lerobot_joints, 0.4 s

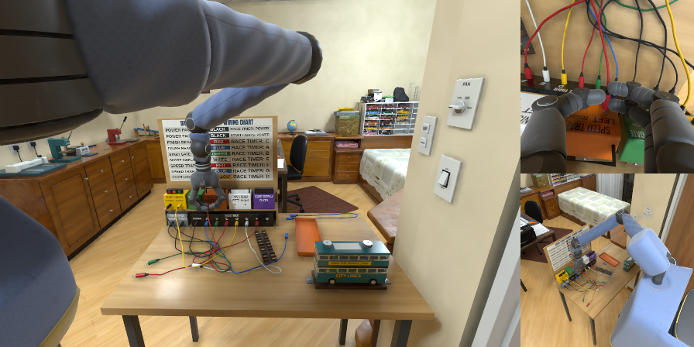R joints 98 37 -119 99 -64 -2 59, 793 -242 108, 7 -1 -100, -2 100 -1, 2, tips 0 -14 159, 15 10 160, -15 12 161. Torso joints 794. Base. Camera -121 -425 556, 95 -4 -31, -5 -100 -2
{"j1.pos": 97.7, "j2.pos": 37.4, "j3.pos": -118.5, "j4.pos": 98.7, "j5.pos": -64.2, "j6.pos": -1.5, "j7.pos": 59.3, "grip.pos": 2, "thumb_x.pos": 0.0, "thumb_y.pos": -14.1, "thumb_z.pos": 159.4, "index_x.pos": 15.2, "index_y.pos": 9.5, "index_z.pos": 160.4, "middle_x.pos": -15.2, "middle_y.pos": 12.0, "middle_z.pos": 161.3, "t1.pos": 793.7, "forward.pos": 0.0, "left.pos": 0.0, "turn_left.pos": 0.0}

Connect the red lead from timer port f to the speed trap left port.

{"j1.pos": 97.6, "j2.pos": 37.2, "j3.pos": -118.4, "j4.pos": 98.0, "j5.pos": -64.1, "j6.pos": -1.4, "j7.pos": 58.8, "grip.pos": 0, "thumb_x.pos": 0.0, "thumb_y.pos": 1.8, "thumb_z.pos": 149.3, "index_x.pos": 15.2, "index_y.pos": -2.3, "index_z.pos": 153.2, "middle_x.pos": -15.2, "middle_y.pos": -2.7, "middle_z.pos": 153.1, "t1.pos": 793.7, "forward.pos": 0.0, "left.pos": 0.0, "turn_left.pos": 0.0}
